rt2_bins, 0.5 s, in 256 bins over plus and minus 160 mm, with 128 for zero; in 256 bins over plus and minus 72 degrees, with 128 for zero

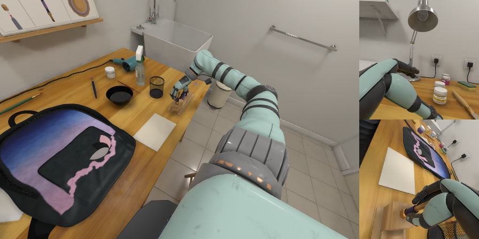R 389 -523 96, 0 0 -100, 42 91 0, 18, tips 13 24 104, 19 54 105, 6 55 105. L 341 448 119, 74 -52 -43, -67 -62 -41, 81, tips 13 10 103, 18 -89 104, 3 -89 105. Base. Head -55 43. Camera 151 -69 531, 26 -60 -76, -80 -57 18

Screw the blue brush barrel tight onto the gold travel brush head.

0 128 127 129 128 128 165 196 128 128 128 129 129 128 128 128 128 128 128 128 128 128 128 0 128 128 128 128 128 128 128 128 128 128 128 128 128 128
